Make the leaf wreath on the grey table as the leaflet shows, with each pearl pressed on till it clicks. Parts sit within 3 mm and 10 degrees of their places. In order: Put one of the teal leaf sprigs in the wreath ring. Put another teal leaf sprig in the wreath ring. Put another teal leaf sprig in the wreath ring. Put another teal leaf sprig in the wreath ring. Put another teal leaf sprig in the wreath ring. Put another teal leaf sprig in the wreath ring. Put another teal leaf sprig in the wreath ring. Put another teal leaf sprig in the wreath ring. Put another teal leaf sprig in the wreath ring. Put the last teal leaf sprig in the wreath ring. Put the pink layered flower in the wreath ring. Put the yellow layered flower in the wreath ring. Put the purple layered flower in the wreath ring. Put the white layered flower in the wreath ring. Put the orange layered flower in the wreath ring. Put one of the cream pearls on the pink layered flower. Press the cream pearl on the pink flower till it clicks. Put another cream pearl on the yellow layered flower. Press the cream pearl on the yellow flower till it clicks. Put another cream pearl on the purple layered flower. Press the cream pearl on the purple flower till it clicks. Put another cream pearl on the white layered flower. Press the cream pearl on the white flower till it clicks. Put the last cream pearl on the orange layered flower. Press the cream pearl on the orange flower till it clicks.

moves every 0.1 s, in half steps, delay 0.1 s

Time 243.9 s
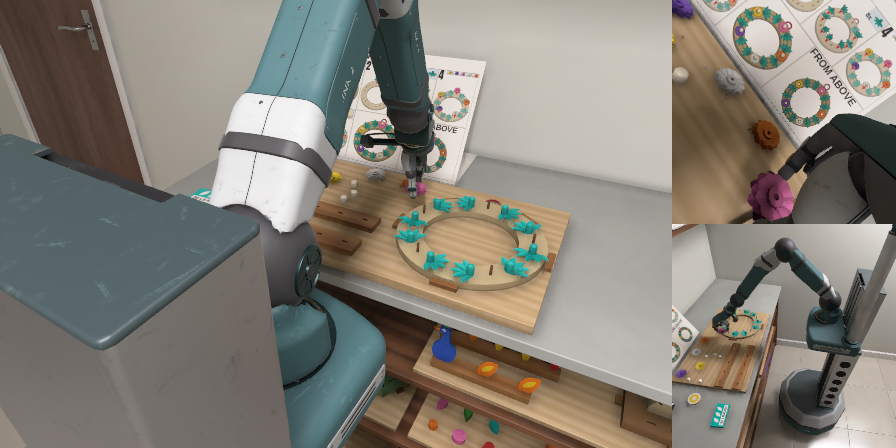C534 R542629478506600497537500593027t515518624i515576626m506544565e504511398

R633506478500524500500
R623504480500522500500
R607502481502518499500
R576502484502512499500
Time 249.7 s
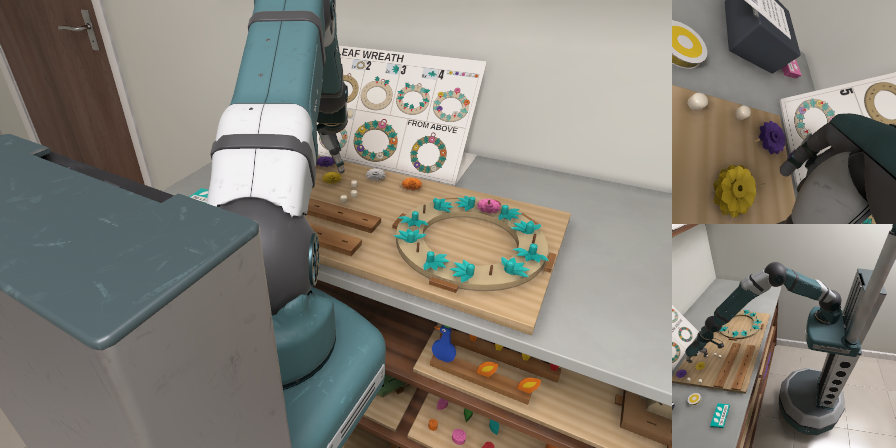C534 R492634517524597505478500597036t515511625i515582625m506544574e483529417

R499512498
R499506498
hold
hold
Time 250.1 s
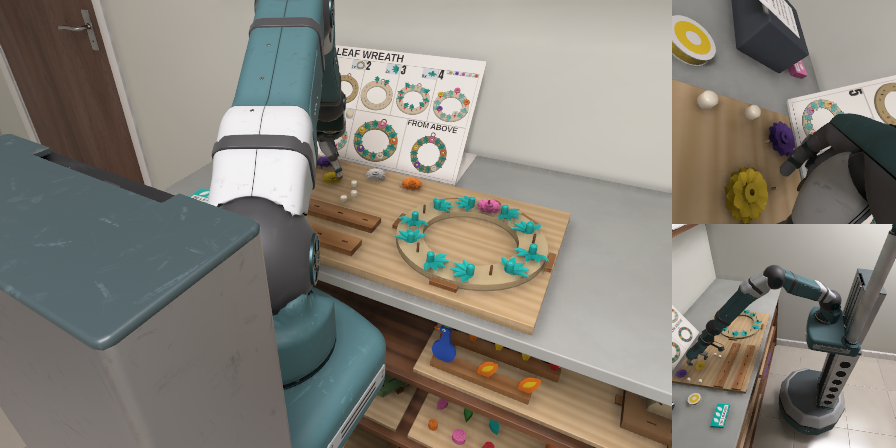C534 R492636517524597506478500597036t515511625i515582625m506544574e483530417

hold
R494502499501494494500
R488506496503486491500
R485510495504484488500
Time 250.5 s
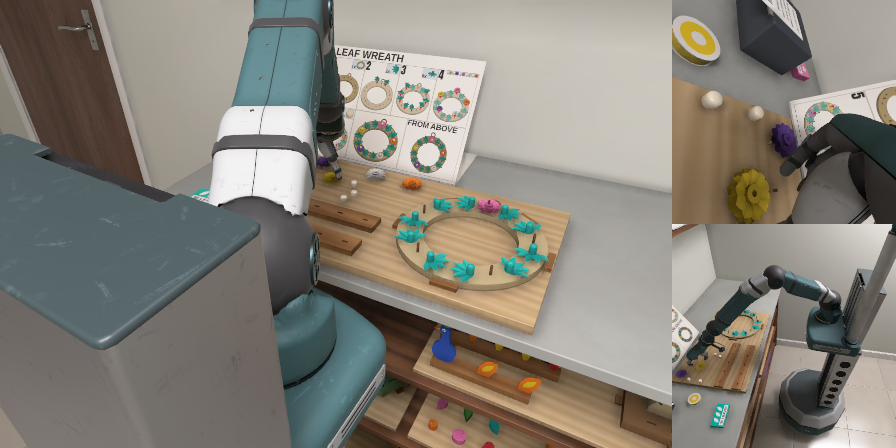C534 R490636517527596508473500596036t515511625i515582625m506544574e482529417

R485514495502484489500
R491518497502490492500
R497520499501496497500
R500516500
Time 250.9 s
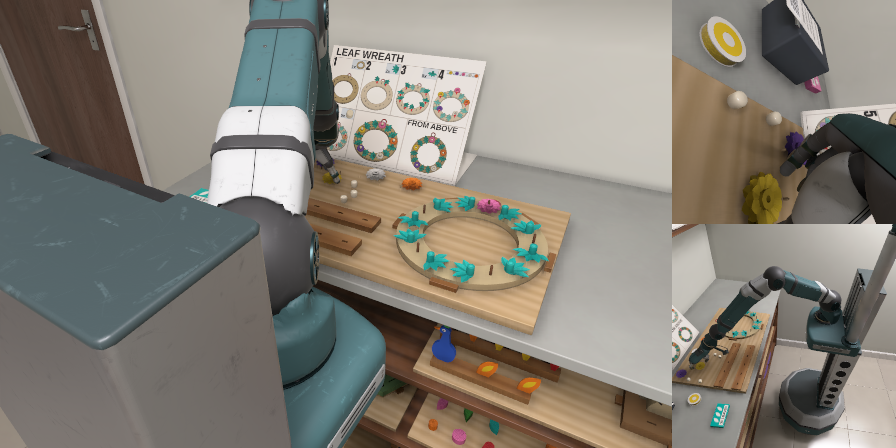C534 R489640516532594512466500594036t515511625i515582625m506544574e481531418

R500512500
hold
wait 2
Rt500504500i500495500
hold
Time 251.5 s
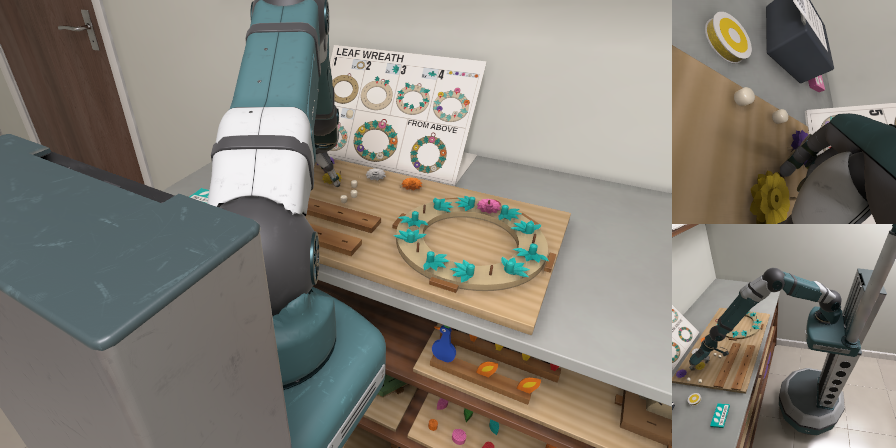C534 R489641516532594511466500594035t515512625i515580625m506544574e481532419

Ri500495500
Rt500504500i500495500
Rt500504500i500494500
hold
